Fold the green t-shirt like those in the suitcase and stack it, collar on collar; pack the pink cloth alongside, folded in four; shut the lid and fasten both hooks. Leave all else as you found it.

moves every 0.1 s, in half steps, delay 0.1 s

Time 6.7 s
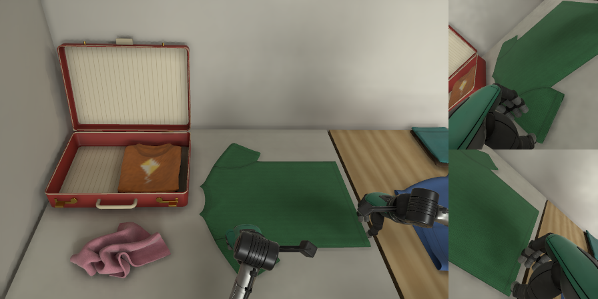C540 R598681389500600500496500600032t515524624i521570625m504570625r488571622l473573609e679653341 L521680363500600499505499400036t515478624i521428625m504428625r488427622l473425609e497693288

Re508466500
hold
R502500500
hold
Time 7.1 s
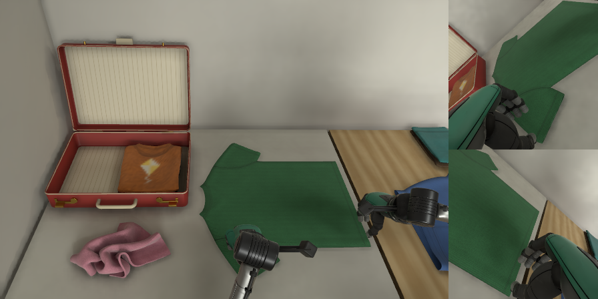C540 R598680389500600499496501600032t515524624i521570625m504570625r488571622l473573609e681645341 L521681363500600499505499400036t515478624i521428625m504428625r488427622l473425609e497693287

R500500500
Le481490496
Le450470487
Le431450480
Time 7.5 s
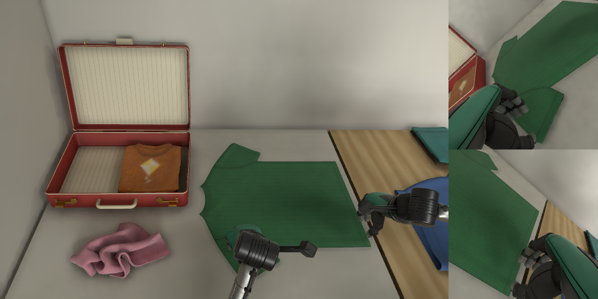C540 R598681389500600499496501600032t515524624i521570625m504570625r488571622l473573609e681645341 L521681363499600499505499400036t515478624i521428625m504428625r488427622l473425609e495693287

L498498500e429438478
Le433432477
Le437430478
Le445426478
